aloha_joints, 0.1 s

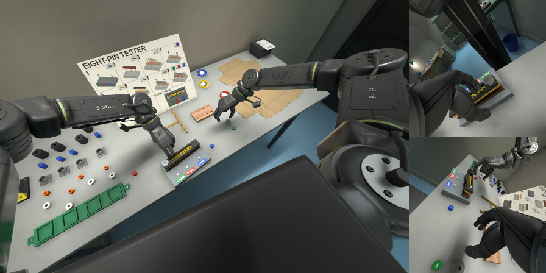R joints 87 64 -117 92 130 -43 -79, 467 -282 893, 0 1 -100, 18 98 0, 42, tips 13 12 104, 20 66 105, 5 66 105, -8 34 55, -18 33 50. L joints 90 12 -123 80 -42 66 67, 413 9 899, 0 0 -100, 93 37 0, 42, tips 13 -12 105, 20 -66 105, 5 -66 105, -8 -34 55, -18 -33 50. Torso joints 781. Base. Camera 116 -30 1435, 47 -21 -86, -40 -92 0
[1.579, 0.208, -2.142, 1.392, -0.736, 1.158, 1.178, 0.52, 0.013, -0.012, 0.105, 0.020, -0.066, 0.105, 0.005, -0.066, 0.105, -0.008, -0.034, 0.055, -0.018, -0.033, 0.050, 1.512, 1.119, -2.046, 1.606, 2.277, -0.752, -1.376, 0.52, 0.013, 0.012, 0.104, 0.020, 0.066, 0.105, 0.005, 0.066, 0.105, -0.008, 0.034, 0.055, -0.018, 0.033, 0.050, 0.781, 0.000, 0.000, 0.000]

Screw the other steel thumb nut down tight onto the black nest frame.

[1.552, 0.197, -2.148, 1.365, -0.744, 1.151, 1.164, 0.52, 0.013, -0.012, 0.105, 0.020, -0.066, 0.105, 0.005, -0.067, 0.106, -0.008, -0.034, 0.054, -0.018, -0.033, 0.050, 1.383, 1.042, -1.951, 1.319, 2.396, -0.923, -1.664, 0.52, 0.013, 0.012, 0.104, 0.020, 0.067, 0.105, 0.005, 0.067, 0.105, -0.008, 0.034, 0.055, -0.018, 0.033, 0.050, 0.781, 0.000, 0.000, 0.000]
